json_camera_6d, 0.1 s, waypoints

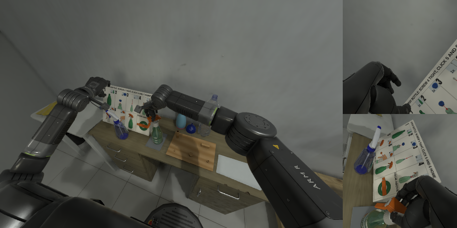R -110 22 631, 0 72 69, -62 -54 57, 17, tips 17 31 124, 22 64 125, 4 62 125, -12 59 122, -28 60 109. L -360 -133 635, -22 5 98, -34 93 -12, 25, tips 15 -19 124, 14 -76 125, 7 -43 74, -10 -40 66, -22 -39 59. Base. Head 17 43. Camera 689, 0 -72 -69
{"right": {"position": [-0.110, 0.022, 0.631], "rotation": [-0.787, 0.426, -0.447, -0.618, -0.543, 0.569], "gripper": 0.017, "thumb": [0.017, 0.031, 0.124], "index": [0.022, 0.064, 0.125], "middle": [0.004, 0.062, 0.125], "ring": [-0.012, 0.059, 0.122], "little": [-0.028, 0.060, 0.109]}, "left": {"position": [-0.360, -0.133, 0.635], "rotation": [0.915, 0.359, 0.185, -0.341, 0.932, -0.121], "gripper": 0.025, "thumb": [0.015, -0.019, 0.124], "index": [0.014, -0.076, 0.125], "middle": [0.007, -0.043, 0.074], "ring": [-0.010, -0.040, 0.066], "little": [-0.022, -0.039, 0.059]}, "base": [0.000, 0.000, 0.000], "head": [0.302, 0.749]}

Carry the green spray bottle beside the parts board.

{"right": {"position": [-0.066, 0.011, 0.598], "rotation": [-0.787, 0.425, -0.448, -0.617, -0.544, 0.569], "gripper": 0.003, "thumb": [0.018, 0.067, 0.108], "index": [0.020, 0.043, 0.117], "middle": [0.005, 0.052, 0.120], "ring": [-0.012, 0.054, 0.120], "little": [-0.028, 0.060, 0.109]}, "left": {"position": [-0.359, -0.133, 0.635], "rotation": [0.915, 0.359, 0.185, -0.341, 0.932, -0.121], "gripper": 0.025, "thumb": [0.015, -0.019, 0.124], "index": [0.013, -0.075, 0.125], "middle": [0.007, -0.043, 0.074], "ring": [-0.010, -0.040, 0.067], "little": [-0.021, -0.039, 0.060]}, "base": [0.001, 0.000, 0.000], "head": [0.306, 0.748]}
